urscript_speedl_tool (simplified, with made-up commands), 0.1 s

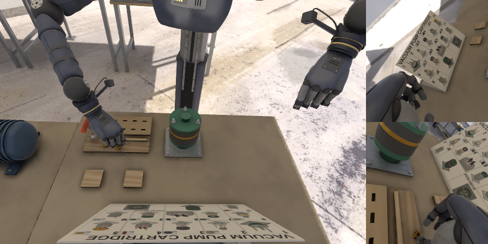R -199 600 422, 3 100 -2, 80 -3 -59, 9, tips 15 30 124, 15 64 125, 7 44 74, -10 40 66, -21 39 60. L 325 341 382, -1 100 -1, 62 1 78, 15, tips 17 -26 106, 17 -68 108, 7 -44 74, -10 -40 66, -21 -39 59. Base. Camera 1490, 5 75 66, 100 -6 0

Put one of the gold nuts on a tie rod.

right: speedl(in_tool([-0.003, 0.000, 0.057, 0.00, 0.00, 0.00]), a=5)
right: rq_move(230)
right: set_thumb([0.000, 0.000, 0.000])
right: set_index([0.000, 0.000, 0.000])
right: set_middle([0.000, 0.000, 0.000])
right: set_ring([0.000, 0.000, 0.000])
right: set_little([0.000, 0.000, 0.000])
left: speedl(in_tool([0.000, 0.000, 0.000, 0.00, 0.00, 0.00]), a=5)
left: rq_move(215)
left: set_thumb([0.000, 0.000, 0.000])
left: set_index([0.000, 0.000, 0.000])
left: set_middle([0.000, 0.000, 0.000])
left: set_ring([0.000, 0.000, 0.000])
left: set_little([0.000, 0.000, 0.000])
set_base([0.000, 0.000, 0.00])
